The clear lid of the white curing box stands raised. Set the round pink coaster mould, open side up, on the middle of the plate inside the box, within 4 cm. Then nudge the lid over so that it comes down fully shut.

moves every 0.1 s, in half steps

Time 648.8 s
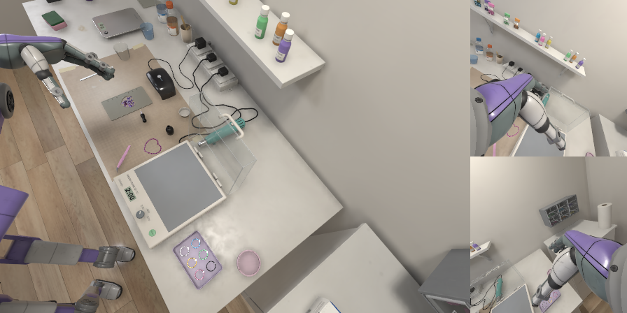C564 R458580203517559579598499480096t515488623i521606624m504606625r487607622e419611123 L432587327573554458460483410096t515512623i521394624m504394625r487393622e351622340

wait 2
Li501500500r500511501
Li502500500m501500500r500542494
Li502500500m502500500r502563467
Lr503549448
Lr502521457
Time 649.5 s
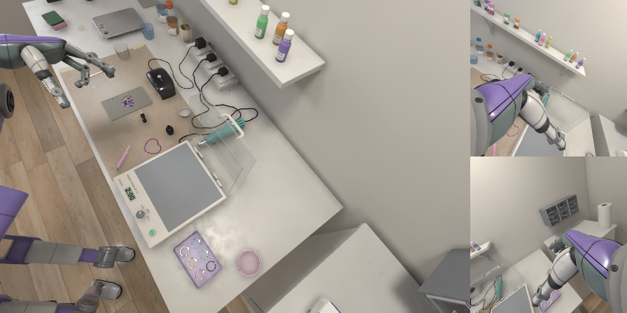C564 R458580203517559579598499480096t515488623i521606624m504606625r487607622e419611123 L432587327573554458460483410096t515512623i523395624m506394625r489458589e351622340

Lr501502478
Lr500500492
hold
L511500495502502501500
L528502487502504501500
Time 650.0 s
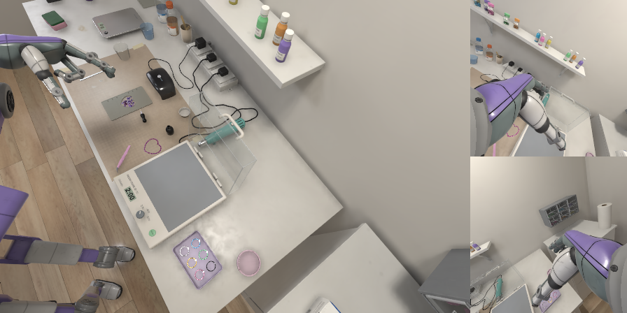C564 R458580203517559579598499480096t515488623i521606624m504606625r487607622e419611123 L433587327572554457460483410096t515512623i523394624m506394625r490460566e351621340

L550502476503506502500
L571504466508508503500
L587508457509510504500
L595512451509512504500
L600516447509514504500
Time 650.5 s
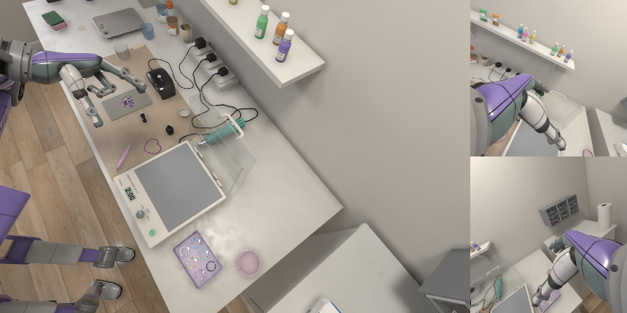C564 R458580203517559579598499480096t515488623i521606624m504606625r487607622e419611123 L449589319568559456454487412096t515512623i523394624m506394625r490460566e364612347

L599518446509512504500
L596524444509512504500
L592530441512512503500
L588534441511512502500
L587538438509512504500
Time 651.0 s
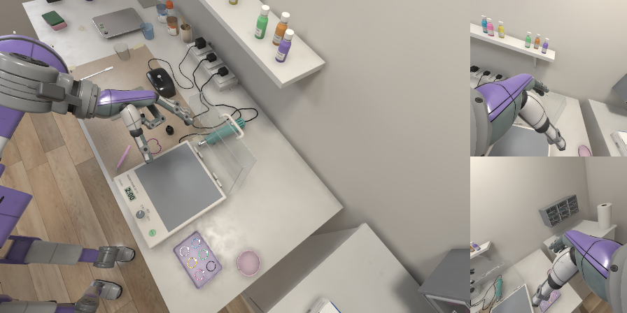C564 R458580203517559579598499479096t515488623i521606624m504606625r487607622e419611123 L476597302559567454443493418096t515512623i523394624m506394625r490460566e387602349

L584544439509512504500
L580550438509512504500
L574554436509512504500
L571560434509514504500
L565564435509512504500
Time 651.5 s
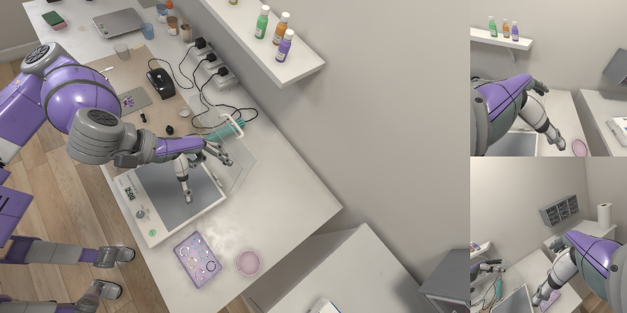C564 R458580203517559579598499479096t515488623i521606624m504606625r487607622e419611123 L497611285549573453433497425096t515512623i523394624m506394625r490460566e409597344

L561568435511512502500
Re500502500 L556572434512512503500e569492462
L555574436509512504500e567490458
L553576439509512504500e565496457
L549580441509512504500e563498453
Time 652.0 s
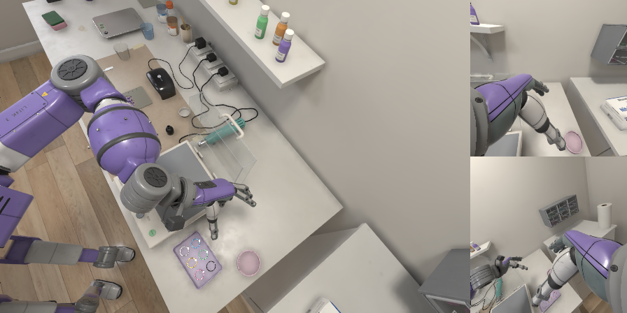C564 R458580203517559579598499480096t515488623i521606624m504606625r487607622e419611123 L511630268541579455425501434096t515512623i523394624m506394625r490460566e428596333

L548584443509514504500e561498449
L546584446509512504500e558494445
L541588450511512505500e557502440
L539590452509512504500e551506438
L536594457509512504500e547520440
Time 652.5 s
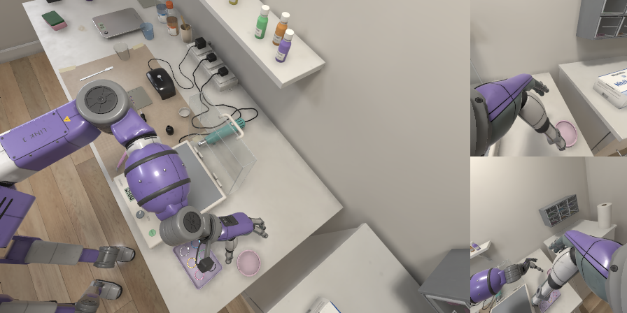C564 R458580203517559579598499480096t515488623i521606624m504606625r487607622e419611123 L522654253532585459418503444096t515512623i523394624m506394625r490460566e443596318

L533596462511512502500e543532440
L526602469509512504500
L524584475508510503500
L514572483508508503500
L509548489504506501500
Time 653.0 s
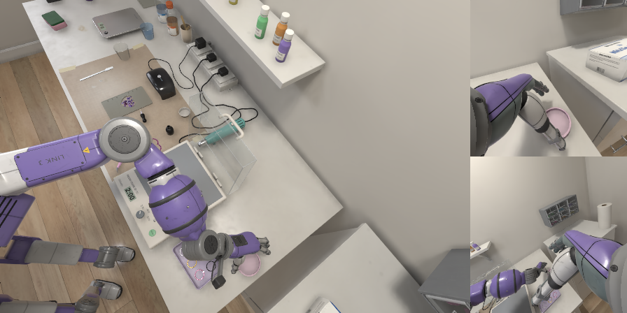C564 R458580203517559579598499480096t515488623i521606624m504606625r487607622e419612123 L528676246525589462412504452096t515512623i523394624m506394625r490460566e451604304

L505530496
hold
hold
hold
hold
L500500500502500501500
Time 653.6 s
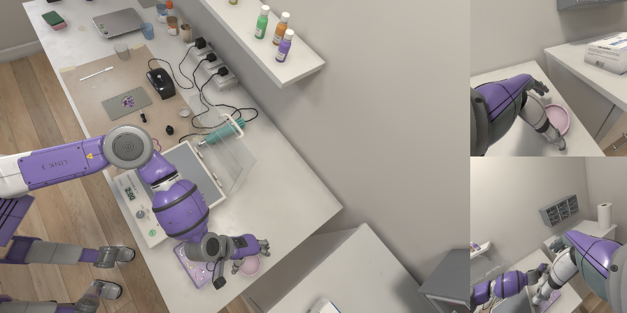C564 R458580203517559579598499480096t515488623i521606624m504606625r487607622e419612123 L529681245524590463411505454096t515512623i523394624m506394625r490460566e452607303

L502498501
L502498501500500500500
hold
hold
Li500502501
L499504497t500499500i500503501
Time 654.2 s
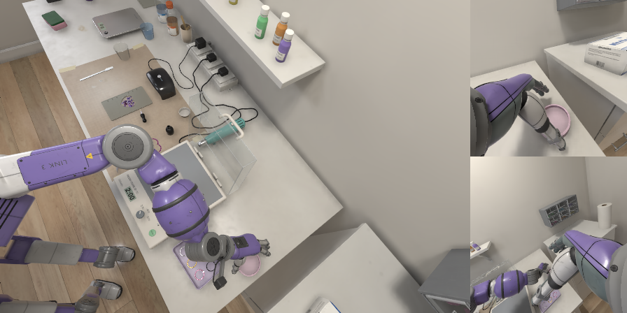C564 R458580203517559579598499480096t515488623i521606624m504606625r487607622e419612123 L529681245524590463411505454096t515512623i523394624m506394625r490460566e452606303

L499508497t500487504i500509503m500507501r500499499
L501510496t500498501i500502501m500503500r500499500
L501510496t500499500m500502500
L501510496t500504499r500500501
L501510496t500501500
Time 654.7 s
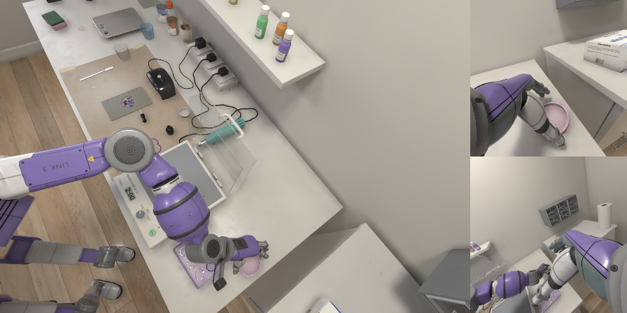C564 R458580203517559579598499480096t515488623i521606624m504606625r487607622e419612123 L529683244524590463411505454094t515508624i523400626m506398626r490459566e453608301

L501510496
L501510496
L501512498
L501512498
L500512500
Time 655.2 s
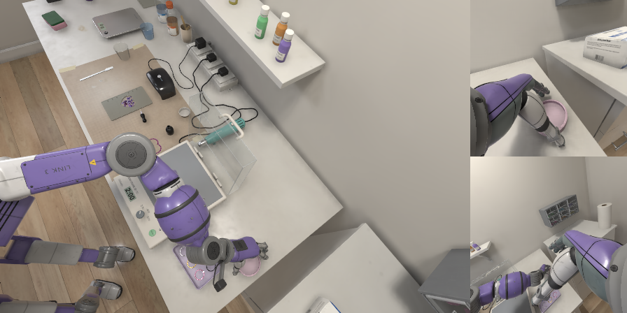C564 R458580203517559579598499480096t515488623i521606624m504606625r487607622e419612123 L530686243524590463411505454095t515508624i523400626m506398626r490459566e453610300

L500510500
L500512500
L500512500
L500500500
hold
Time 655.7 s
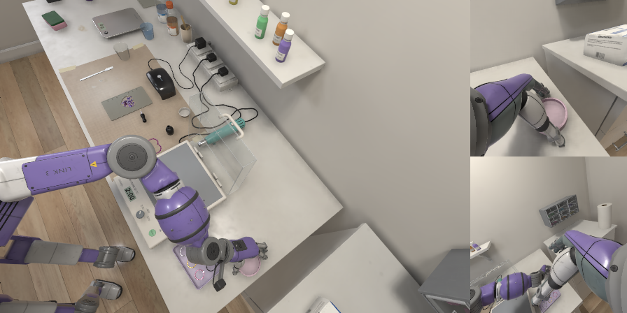C564 R458580203517559579598499480096t515488623i521606624m504606625r487607622e419612123 L530688243524590464411505454095t515508624i523400626m507398625r490459566e453611299

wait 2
L498500499
hold
Lt500499500i500498499m500501500
Lt500495500i500501499m500505500
hold
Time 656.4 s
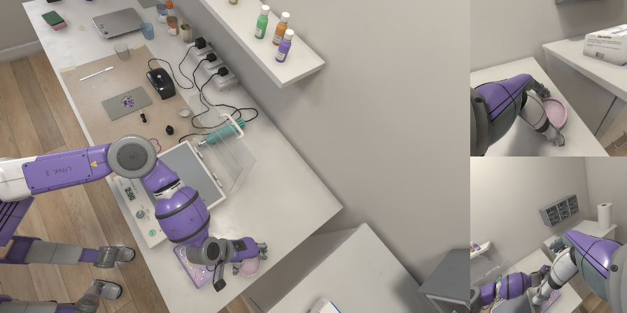C564 R458580203517559579598499480096t515488623i521606624m504606625r487607622e419612123 L529688243524590463411505454091t515506625i523402627m506398625r490459566e453610300

Lt500495500i501499499m500505500
Lt500495500i501497498m500505500
Lt500495500i501496498m500505500
Lt499495500i500491498m500505500
Lt499495500m500505500
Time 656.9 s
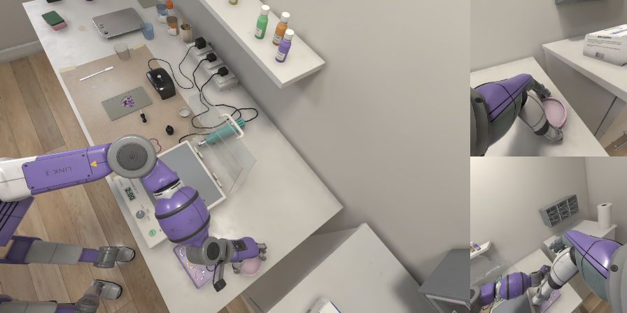C564 R458580203517559579598499480096t515488623i521606624m504606625r487607622e419612123 L529688243524590463411505454079t516499624i523403627m506406625r490459566e453610300

Lt499495500m500505500
Lt500495500m500505500
Lt500497500i500499500m500501500
Lt500493501i500502501m500503500r500500497
hold
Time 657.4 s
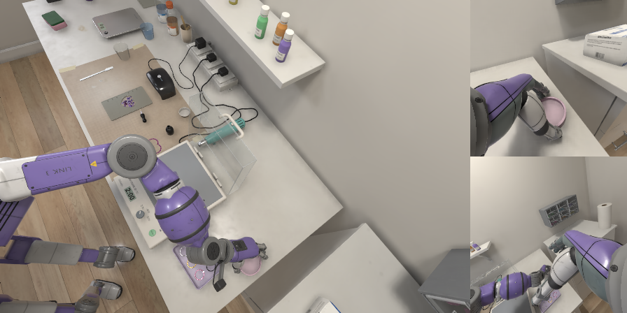C564 R458580203517559579598499480096t515488623i521606624m504606625r487607622e419612123 L529688243524590463411505454078t516496624i523398626m507408625r490459566e453610300

Lt500493500m500505500r500500497
Lr500500497
hold
Lt499495500i500499500r500500497
L501500498m500505500r500499497
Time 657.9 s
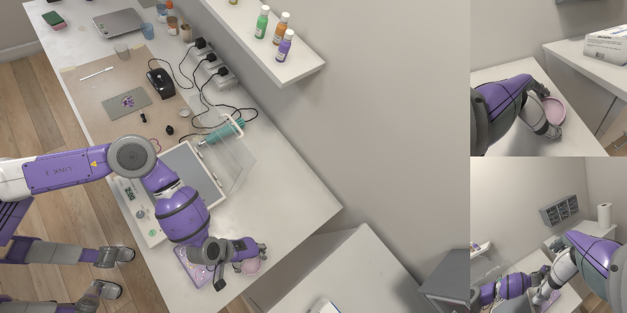C564 R458580203517559579598499480096t515488623i521606624m504606625r487607622e419612123 L529688243524590463411505454074t516494624i523402627m507409625r490459561e453610300

L500488500t499495500
L499472502
L495454504t500494500i500501500r500499498
L489442509
L489448512
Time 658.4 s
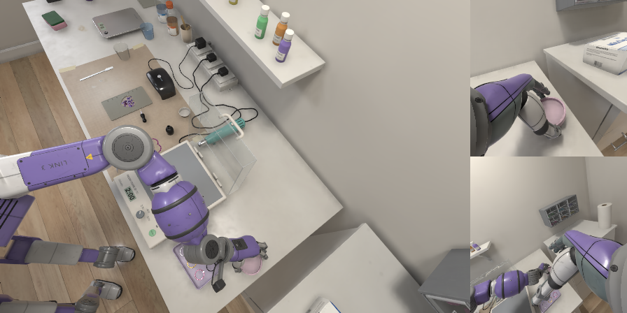C564 R458580203517559579598499480096t515488623i521606624m504606625r487607622e419612123 L529681243524590463411505454072t515493624i523402627m507409625r490458557e452605303

L489464512m500506500
L493482507
hold
L500500500
hold
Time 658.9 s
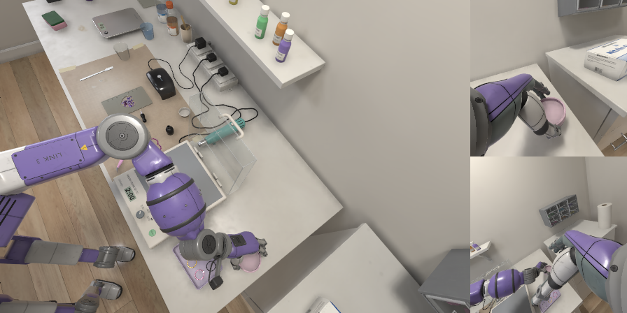C564 R458580203517559579598499480096t515488623i521606624m504606625r487607622e419612123 L527674246524590463411505454072t515493624i523402627m507410626r490458557e451602306

hold
hold
hold
L499500497
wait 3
L488498511500496500500
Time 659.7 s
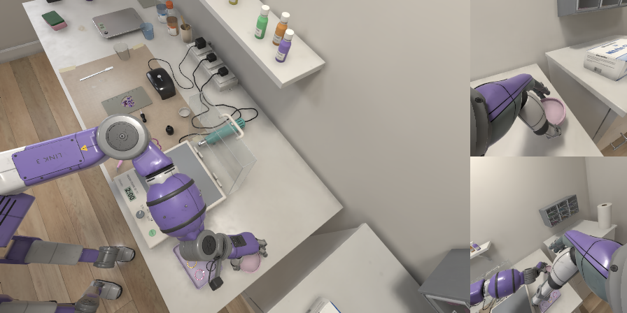C564 R458580203517559579598499480096t515488623i521606624m504606625r487607622e419612123 L527674245524590463411505454071t515493624i523402627m507411626r490458557e451602306

L475496527500492500500
L461492541500490500500
L448490552500486500500e472480546
L436490563500482500500e463478555
L430490569500480500500
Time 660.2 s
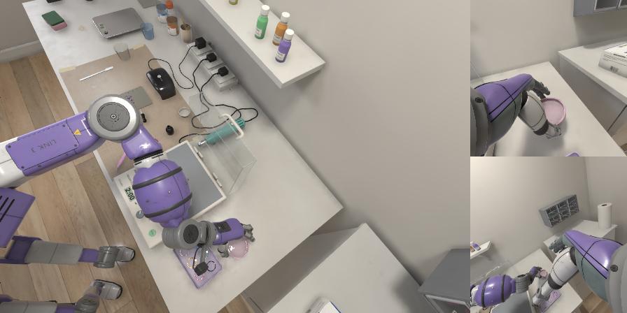C564 R458580203517559579598499480096t515488623i521606624m504606625r487607622e419612123 L516672257528590466417505444071t515493624i523402627m507411626r490458557e444599316

L428492572499480502500
L429492573499480502500
L427496574502480501500
L428496572502480501500
L427496574502478501500
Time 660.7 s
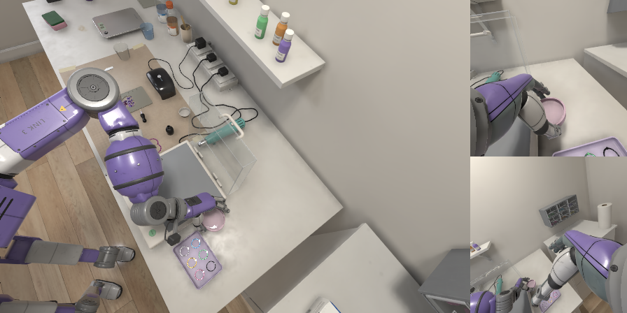C564 R458580203517559579598499480096t515488623i521606624m504606625r487607622e419612123 L497670276534590472429505430071t515493624i523402627m507411626r490458557e429599332

L427500574501478503500
L429500570499480502500
L428502572500480500500
L428506572500480500500
L432512570502480501500e408520530
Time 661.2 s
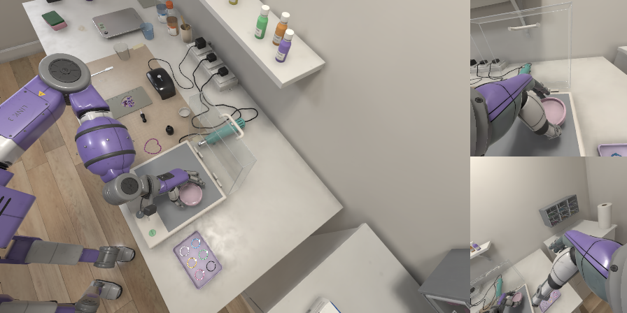C564 R458580203517559579598499480096t515488623i521606624m504606625r487607622e419612123 L480670294538590478442505419071t515493624i523402627m507411626r490458557e406605345

L445520557502486501500e422516520
L457528543e436514513
L471530529500498500500t500494500i500501500
L483526518
L492524509
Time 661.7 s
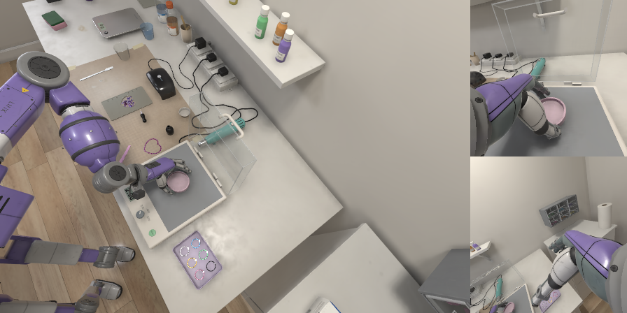C564 R458580203517559579598499480096t515488623i521606624m504606625r487607622e419612123 L467677306540590481449505414071t515492624i523403627m507411626r490458557e392608348

L495520504
L499510502
hold
hold
hold
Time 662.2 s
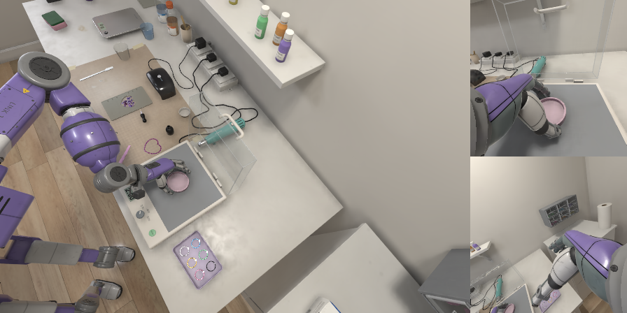C564 R458580203517559579598499480096t515488623i521606624m504606625r487607622e419612123 L467679307540590481449505414070t516492624i523403627m507411625r490458557e392608348

hold
hold
hold
hold
Lt500495500m499503500
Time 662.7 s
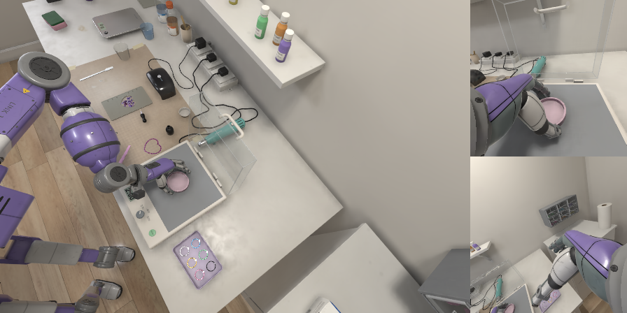C564 R458580203517559579598499480096t515488623i521606624m504606625r487607622e419612123 L467679307540590481449505414070t516492624i523403627m507411625r490458557e392608348

Lt500498500m500501500
L500502500t500501500m500499500
Lt500502500i500498500m500499500
Lt500502500i500497500m500498500
Lt500503500i500497499m500497500
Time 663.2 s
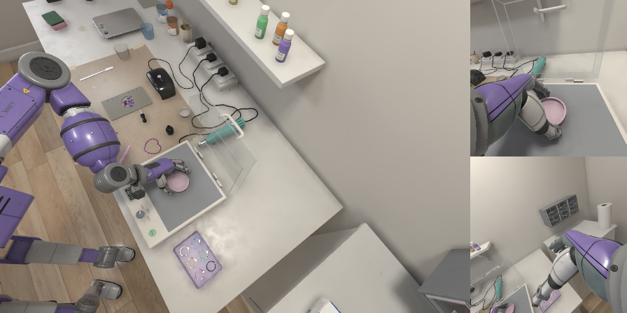C564 R458580203517559579598499480096t515488623i521606624m504606625r487607622e419612123 L467679307540590481449505414074t516494624i523401626m507409625r490458557e392608348

Lt499508500i500497499m500492500r500501501
Lt499516499i500495498m500487500r500501505
Lt499517498i501493498m499487500r500501505
Lt499513497m499495500r500501506
Lt500501500m499500500r500501504
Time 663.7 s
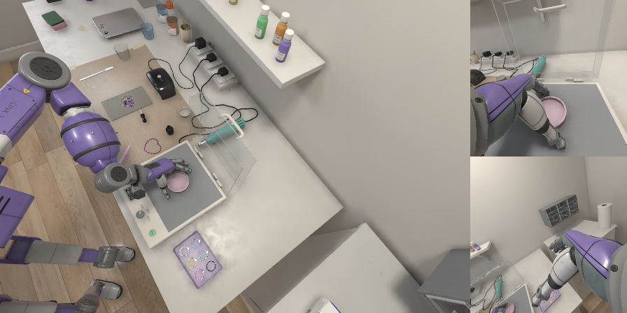C564 R458580203517559579598499480096t515488623i521606624m504606625r487607622e419612123 L467679307540590481449505414096t515513623i524397625m507395625r490459562e392608348

Lt500496501i500498499m500502499r500501503
Li499500500m500502500r500500502
Li500501500m500502500
Li500501500
L500498500
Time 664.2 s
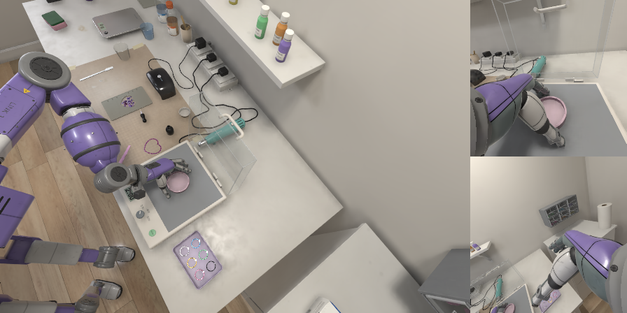C564 R458580203517559579598499480096t515488623i521606624m504606625r487607622e419612123 L467679307540590481449505414096t515509624i523399626m506397625r490460566e392608348

L500482500
L502464501
L501440506
L500422514500498500500
L501410527499490502500e457506503
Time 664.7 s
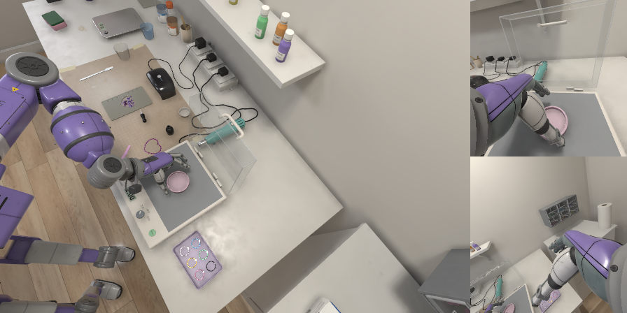C564 R458580203517559579598499480096t515488623i521606624m504606625r487607622e419612123 L467667308540590482450505414094t515509624i523402627m506398625r490460566e384610349

L501408542499480502500
L502410554499472502500
L501416563499470502500
L501418570498468503500
L503422572498468503500
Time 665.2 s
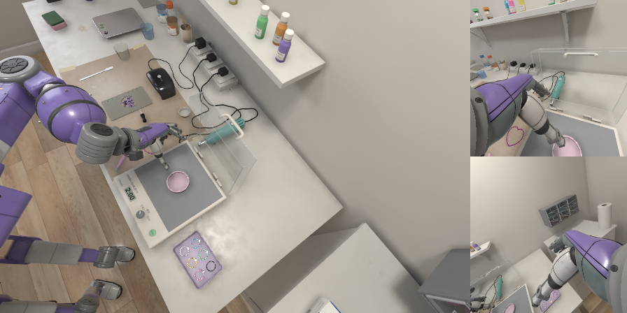C564 R458580203517559579598499480096t515488623i521606624m504606625r487607622e419612123 L467644323541591490471502404094t515509624i523402627m506398625r490460566e380612348

L505422571499466502500
L505422571501466503500
L506422574501468503500
L510426574499468502500
L524436576499470502500
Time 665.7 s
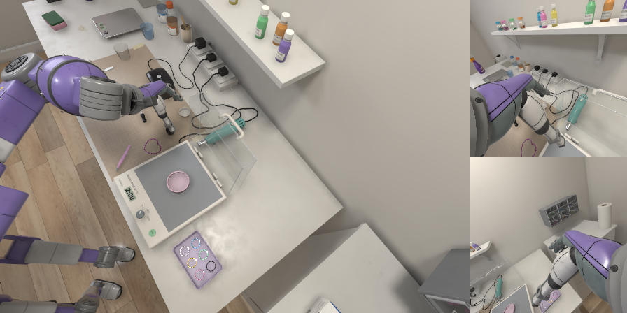C564 R458580203517559579598499480096t515488623i521606624m504606625r487607622e419612123 L469623343541591500501500400094t515509624i523402627m506398625r490460566e387609349

L539448579499474502500
L556466578502484501500
L571482577502494497500
L582500572
L582512564503500495500
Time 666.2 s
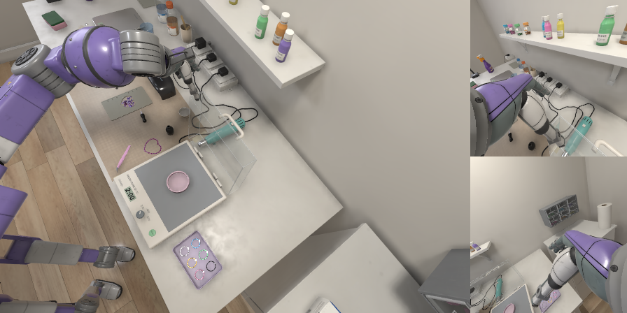C564 R458580203517559579598499480096t515488623i521606624m504606625r487607622e419612123 L484615363540591504513498401094t515509624i523402627m506398625r490460566e399601347

L579524558
L567534547503500495500
L545552533503500495500
L525562517
L510558507
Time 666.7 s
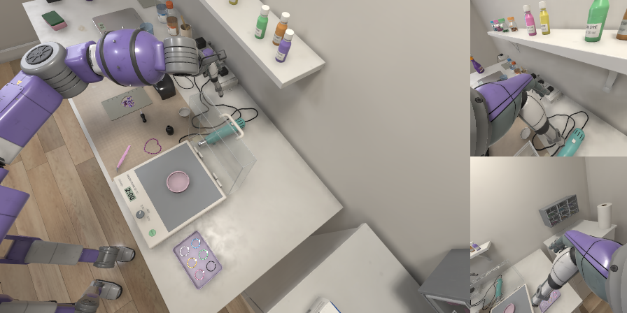C564 R458580203517559579598499480096t515488623i521606624m504606625r487607622e419612123 L499626374542590505513499401094t515509624i523402627m506398625r490460566e407597344

L500540500
L498522499
L500506500
L500502500
hold
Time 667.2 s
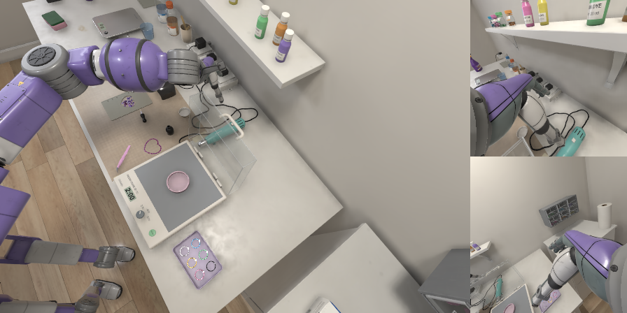C564 R458580203517559579598499480096t515488623i521606624m504606625r487607622e419612123 L499631374543590505513500401094t515509624i523402627m506398625r490460566e406599345

L498500499
L488496492
L478494483
L465490474
L455488467501500503500
